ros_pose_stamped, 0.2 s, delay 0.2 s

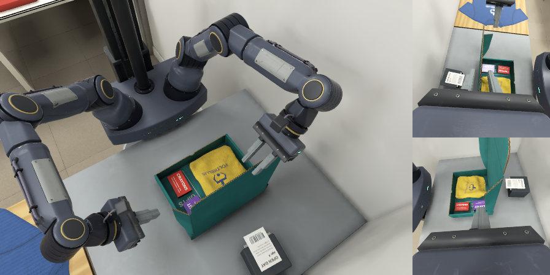R 562 -203 303, -2 71 -71, 100 3 0, 0. L 611 59 403, 2 -64 -77, -100 -3 0, 30. Base. Camera 781 -181 985, -43 27 -86, 52 85 0
right_pose: {position: {x: 0.5625, y: -0.2033, z: 0.3027}, orientation: {x: -0.645, y: -0.661, z: -0.267, w: 0.275}}
right_gripper: {position: 0.0000}
left_pose: {position: {x: 0.6108, y: 0.0593, z: 0.4026}, orientation: {x: 0.675, y: -0.654, z: 0.245, w: 0.237}}
left_gripper: {position: 0.0297}
base: {forward: 0.0000, left: 0.0000, turn_left: 0.000}

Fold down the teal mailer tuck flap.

right_pose: {position: {x: 0.5624, y: -0.2033, z: 0.3028}, orientation: {x: -0.645, y: -0.661, z: -0.267, w: 0.275}}
right_gripper: {position: 0.0035}
left_pose: {position: {x: 0.6100, y: 0.0597, z: 0.3792}, orientation: {x: 0.675, y: -0.654, z: 0.245, w: 0.238}}
left_gripper: {position: 0.0229}
